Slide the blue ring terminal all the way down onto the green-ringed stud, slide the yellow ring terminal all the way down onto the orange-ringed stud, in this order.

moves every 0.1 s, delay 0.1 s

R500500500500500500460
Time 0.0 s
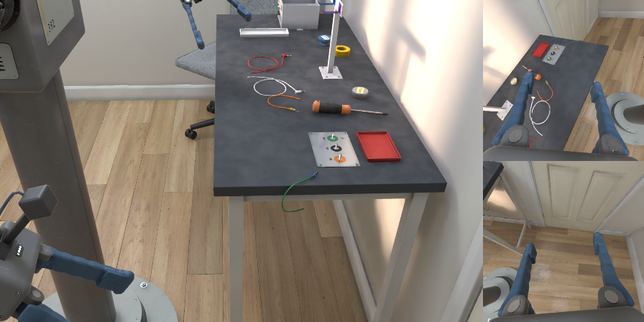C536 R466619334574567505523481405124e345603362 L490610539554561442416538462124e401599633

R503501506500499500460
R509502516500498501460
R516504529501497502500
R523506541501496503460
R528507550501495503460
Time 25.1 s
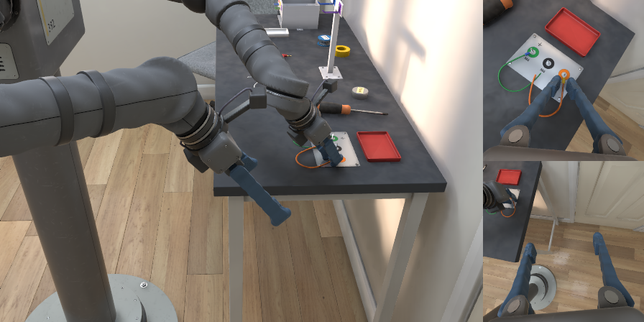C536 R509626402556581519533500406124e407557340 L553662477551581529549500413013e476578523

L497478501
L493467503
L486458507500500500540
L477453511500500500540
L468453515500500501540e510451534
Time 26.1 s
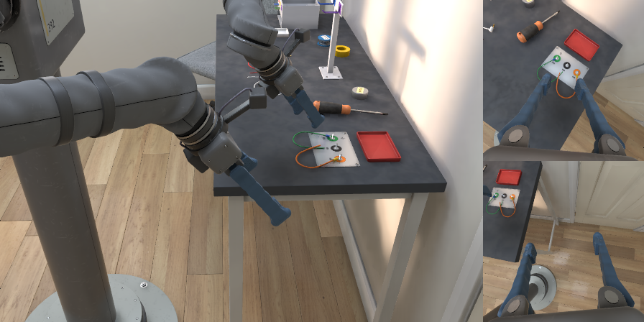C536 R509626402556581519533500406124e407557340 L536636484552581528549499413058e482553540

L490495505501499501540
L496499502500499501531
hold
L500500500
hold
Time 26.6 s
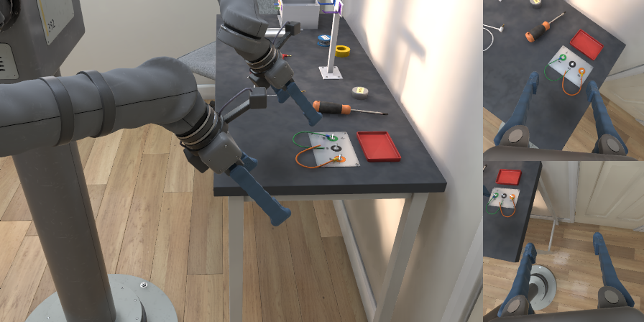C536 R509626402556581519533500406124e407557340 L533634486551581529549500413117e482549543

hold
hold
hold
hold
hold
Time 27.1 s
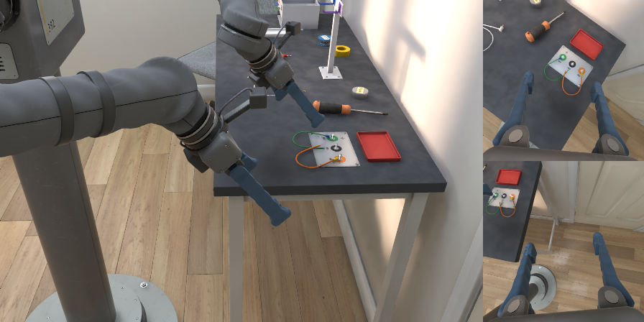C536 R509626402556581519533500406124e407557340 L533634486551581529549500413124e482550543

hold
hold
hold
hold
hold
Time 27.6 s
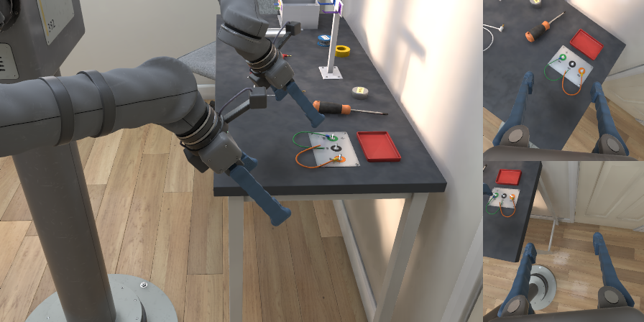C536 R509626402556581519533500406124e407557340 L533634486551581529549500413124e482550543

done
